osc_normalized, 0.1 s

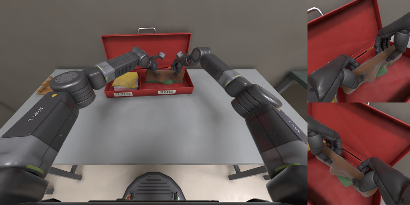R 706 -131 946, 0 28 -96, 97 25 7, 19, tips 20 32 124, 23 68 126, 4 63 126, -12 60 121, -28 59 109. L 698 -15 946, 4 -28 -96, -99 12 -7, 10, tips 20 -37 123, 21 -67 126, 4 -57 125, -12 -53 121, -28 -57 109. Base. Head 0 49. Camera 88 -1 1397, 64 0 -77, 0 -100 0

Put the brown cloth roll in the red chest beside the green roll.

[-0.006, -0.001, -0.030, 0.000, 0.000, 0.000, 0.91, 0.000, 0.000, 0.000, 0.000, 0.000, 0.000, 0.000, 0.000, 0.000, 0.000, 0.000, 0.000, 0.000, 0.000, 0.000, -0.004, -0.001, -0.032, 0.000, 0.000, 0.000, 1.00, 0.000, 0.000, 0.000, 0.000, 0.000, 0.000, 0.000, 0.000, 0.000, 0.000, 0.000, 0.000, 0.000, 0.000, 0.000, 0.000, 0.000, 0.000, 0.000, 0.000]
